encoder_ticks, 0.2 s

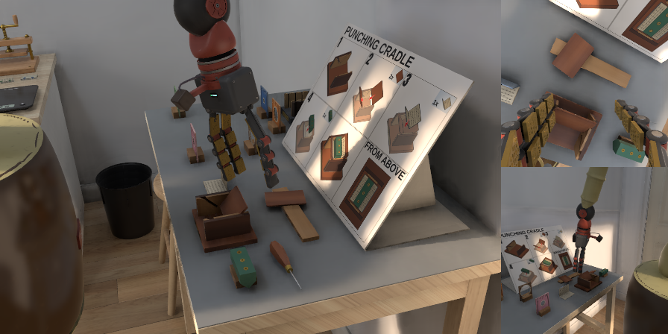R joints 4 7 37 114 -26 11 -5, 498 -53 100, 20 -10 -98, 43 -89 18, 84. Torso joints 254. Camera 298 -777 509, 23 85 -47, 96 -29 -4
2089,2132,2466,3341,1752,2176,1990,84,254

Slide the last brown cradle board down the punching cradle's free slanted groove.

2084,2219,2372,3331,1849,2247,1808,84,254
